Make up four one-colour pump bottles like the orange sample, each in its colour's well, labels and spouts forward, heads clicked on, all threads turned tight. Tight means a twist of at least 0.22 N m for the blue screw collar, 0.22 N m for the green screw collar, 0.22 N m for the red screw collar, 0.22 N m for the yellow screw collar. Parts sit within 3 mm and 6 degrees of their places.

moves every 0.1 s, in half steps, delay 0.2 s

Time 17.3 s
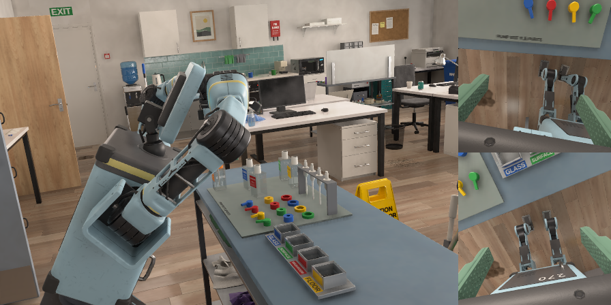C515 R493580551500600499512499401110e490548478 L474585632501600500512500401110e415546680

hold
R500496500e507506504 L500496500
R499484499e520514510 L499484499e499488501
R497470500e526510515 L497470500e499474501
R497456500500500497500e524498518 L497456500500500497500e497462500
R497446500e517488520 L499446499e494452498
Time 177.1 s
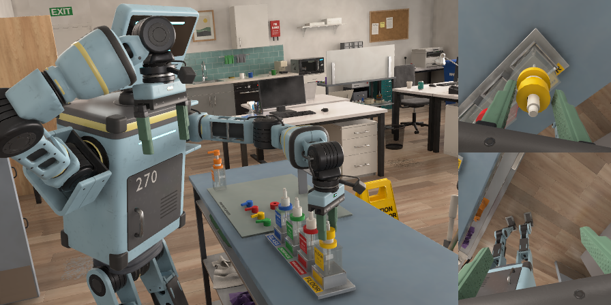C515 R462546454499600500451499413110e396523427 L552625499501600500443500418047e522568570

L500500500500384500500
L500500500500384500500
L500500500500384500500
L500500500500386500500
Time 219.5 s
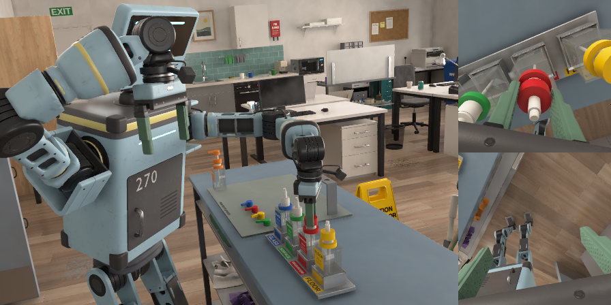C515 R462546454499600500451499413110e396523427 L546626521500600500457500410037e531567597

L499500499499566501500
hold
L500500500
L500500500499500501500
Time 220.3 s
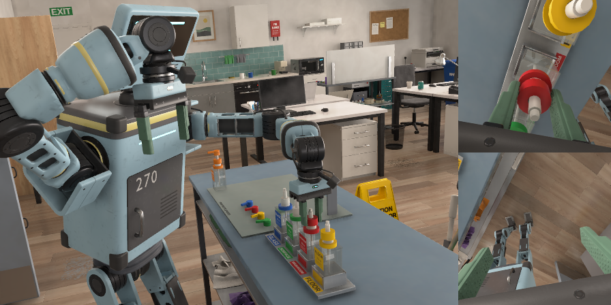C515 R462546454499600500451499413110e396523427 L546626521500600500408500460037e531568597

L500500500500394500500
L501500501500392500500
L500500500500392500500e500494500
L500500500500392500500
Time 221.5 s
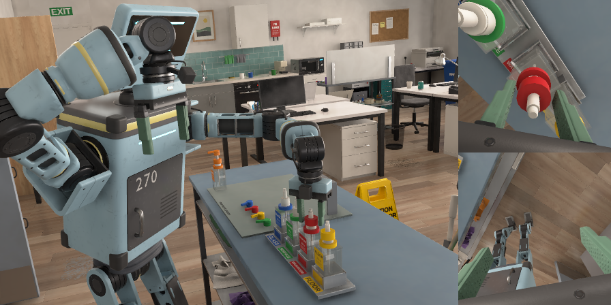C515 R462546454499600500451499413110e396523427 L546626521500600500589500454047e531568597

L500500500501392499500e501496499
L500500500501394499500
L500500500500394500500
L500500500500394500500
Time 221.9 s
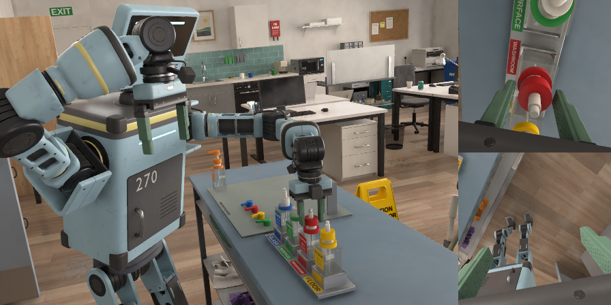C515 R462546454499600500451499413110e396523427 L546626521500600500594500533047e531568597

L500500500500392500500
L500500500500400500500
L500500500500438500500
hold
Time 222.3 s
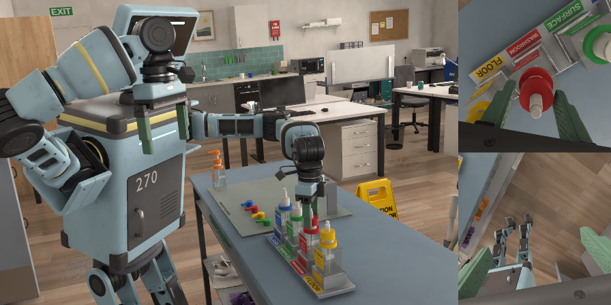C515 R462546454499600500451499413110e396523427 L546626521500600499542501591047e532569597

hold
L500500500501500501500
hold
hold
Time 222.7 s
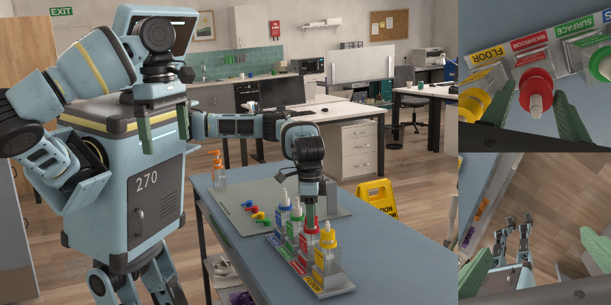C515 R462546454499600500451499413110e396523427 L546626521500600500525500597047e532569597

L500500500499518499483
L499500501499538499500
L499500501500564500500
L499500501500588500500
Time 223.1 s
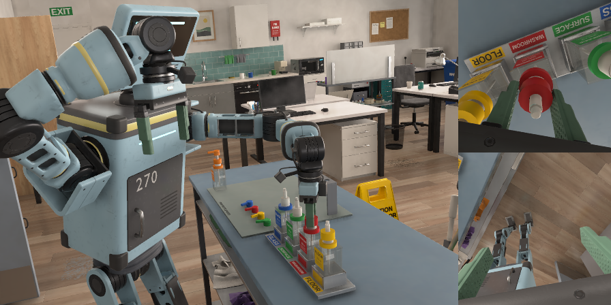C515 R462546454499600500451499413110e396523427 L546626521500600500534500594037e532569597

L499502501500600500500
L500502500499602501493e500492500
L500500500499604501504
L499500499500604500500
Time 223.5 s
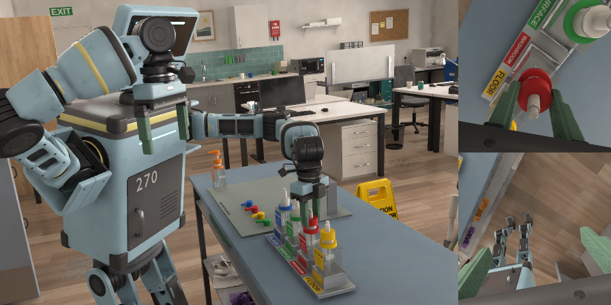C515 R462546454499600500451499413110e396523427 L546626521500600500584500554037e532569597

L499500499500602500500
L499500499499602501500
L500500500499602501500
L500502500499602501500
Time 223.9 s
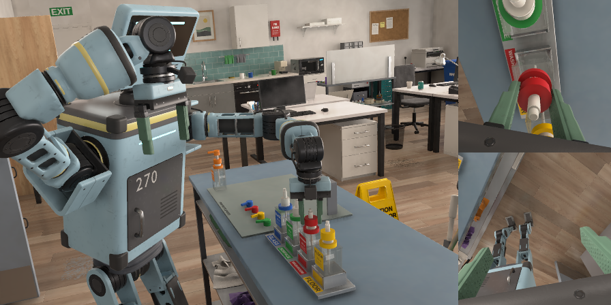C515 R462546454499600500451499413110e396523427 L546626521501600500598500479037e532568597

L500502500499602501500
L500500500499596501500
L500500500500566500500
L500500500500536500500
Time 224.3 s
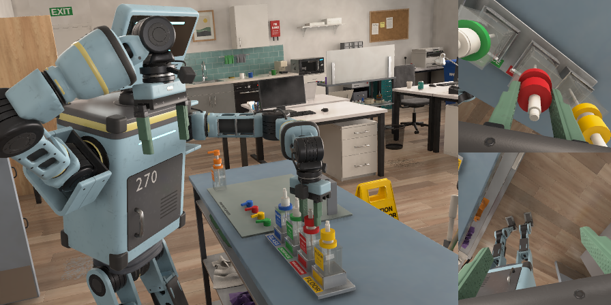C515 R462546454499600500451499413110e396523427 L546626521500600500557500418037e532568597

L500500500500520500500
L500500500500516500500
L499500499500516500500
L499500499500516500500
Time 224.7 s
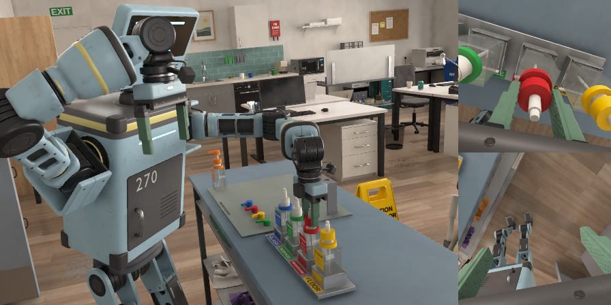C515 R462546454499600500451499413110e396523427 L546626521500600500532500405037e532568597

L500500500500516500500
L500500500499516501500
L501500499499516501500
L501500499500516500500
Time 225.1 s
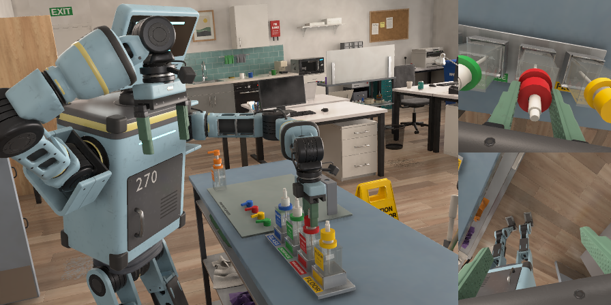C515 R462546454499600500451499413110e396523427 L546626521500600500520500402037e532568597

L499500499500516500500
L499500499499516499500
L500500500499516499500
L501500499500516500500
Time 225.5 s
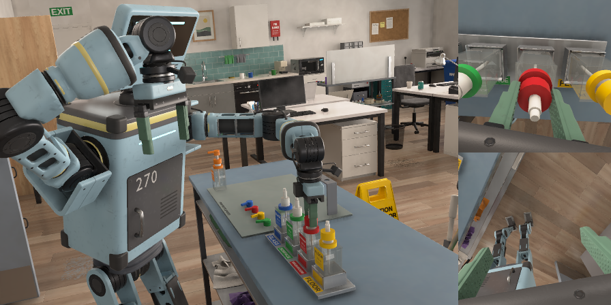C515 R462546454499600500451499413110e396523427 L546626521500600500508500400037e532568597

L501500499500516500500
L500500500500516500500
L500500500497516500500
L500500500497516500500
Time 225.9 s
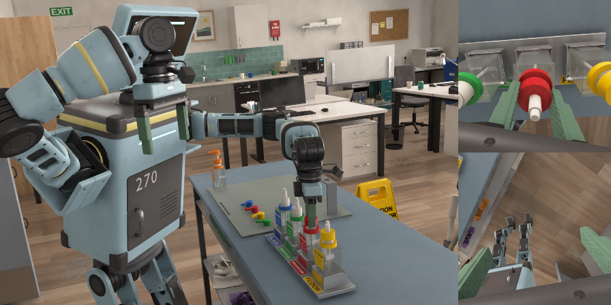C515 R462546454499600500451499413110e396523427 L546626521500600501496501400037e531568597

L501500499500518500500
L500500497500522500500
L499500499500524500500
L499500499497524500500
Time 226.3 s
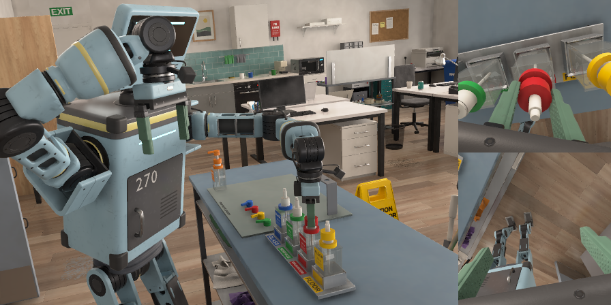C515 R462546454499600500451499413110e396523427 L546626521500600501483501402037e532568597

L500500500497524500500
L500500500500524500500
L501500499500524500500
L501500499500522500500
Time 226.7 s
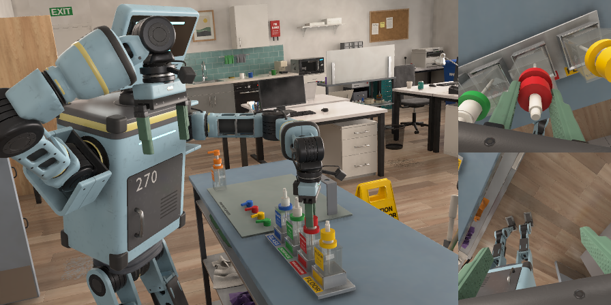C515 R462546454499600500451499413110e396523427 L546626522500600500466500406037e532568597

L499500499499518499500
L500500500500500500500
hold
hold
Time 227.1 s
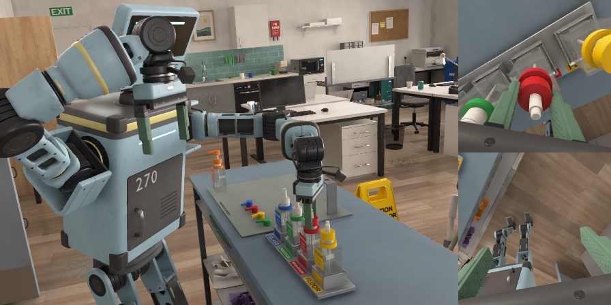C515 R462546454499600500451499413110e396523427 L546626522500600500455500411037e532568597

hold
hold
L500500500500498500516
hold
L500500500500500500500
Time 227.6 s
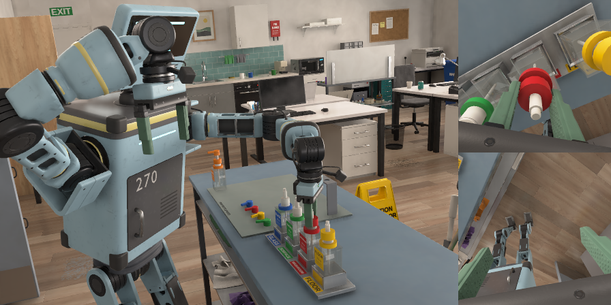C515 R462546454499600500451499413110e396523427 L546626521499600500458500409037e532568597

hold
hold
L500492500
L500478500
L500454500
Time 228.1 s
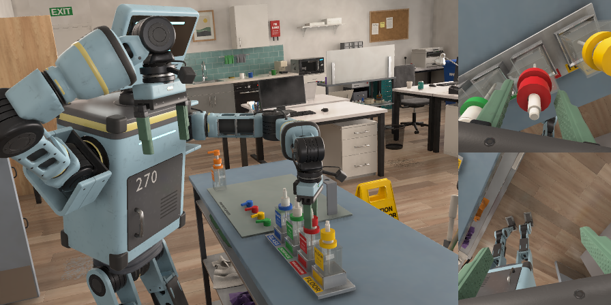C515 R462546454499600500451499413110e396523427 L546626521499600500458500409053e532568597

L501432501
L509436526500496500500
L518458561500488500500
L525490589500482500500
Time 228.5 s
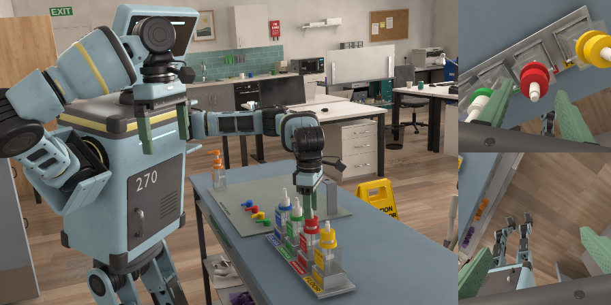C515 R462546454499600500451499413110e396523427 L546617522500600500457500409053e532564597

L526514598500480500500
L524532596501482501500
L526538595501482501500
L523540595500480500500
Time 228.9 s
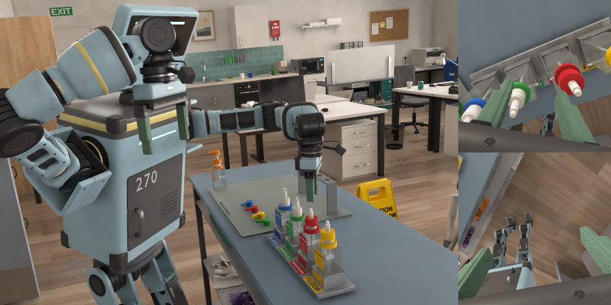C515 R462546454499600500451499413110e396523427 L550613538500600500468500405053e532563613

L517540595500480500500
L512542596500480500500
L503542596500480500500e472508580
L493542595500482500500e465504582
